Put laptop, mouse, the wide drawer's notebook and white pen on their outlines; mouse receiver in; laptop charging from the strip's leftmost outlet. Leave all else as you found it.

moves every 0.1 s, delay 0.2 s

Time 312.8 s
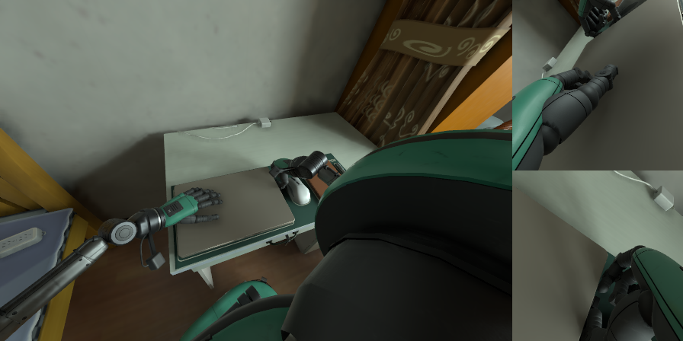C548 R533625352496600498467501594011t517529607i517565608m507544574r490541564l478539558e601577269 L468627315525593528434537435025t569412587i531377614m505368620r480377615l456396600e407576212 E460542

R506501504r500500501l501500501
R507502504
R507502504
hold
Li500507503
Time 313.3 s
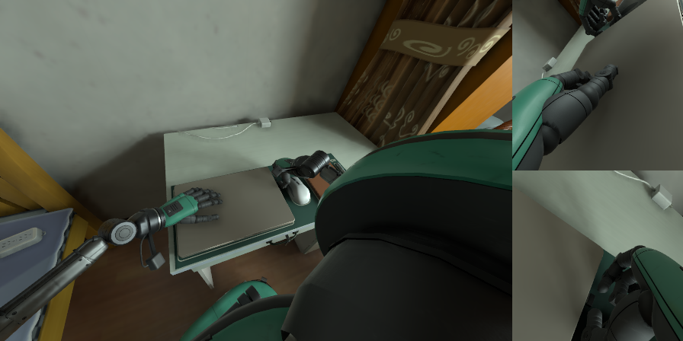C548 R535625353496600498467501594011t517529607i517565608m507544574r490541566l479539559e602576268 L468627315525593528434537435025t569412587i531377614m506368620r480377615l456396600e407576212 E460542

hold
hold
R500502502t501503500i501496500
R500504502t501505500i501495500 Lr501505502
Ri501495500
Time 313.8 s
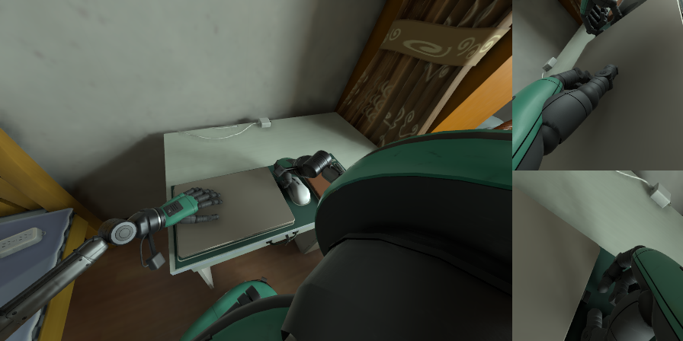C548 R536625354496600498467501594010t517529607i518565608m507544574r490541566l479539559e602576268 L468627315525593528434537434025t569412587i531378614m506368620r480377615l456396600e407576212 E460542

Ri500495500
Rt500502499i500495500
Ri501495500
Rt500502500i501495500
